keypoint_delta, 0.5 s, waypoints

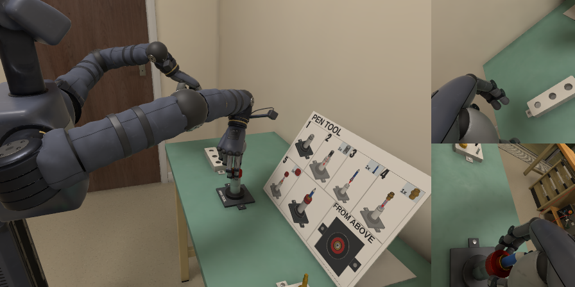R 65 471 790, 0 100 0, -32 0 -95, 32, tips 15 22 124, 24 70 126, 6 70 125, -10 43 56, -22 42 51. L -96 348 1067, 0 100 0, -95 0 -30, 50, tips 15 -14 124, 24 -79 126, 6 -79 125, -10 -40 66, -21 -39 59. Base. Camera 564, 0 43 90, 100 -1 0

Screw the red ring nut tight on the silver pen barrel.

R501500500462499508538499490t500495500i500505500m500505500r500500500l500500500 L500500499t500500499i500500500m500500501r500499500l500500500 B500500500
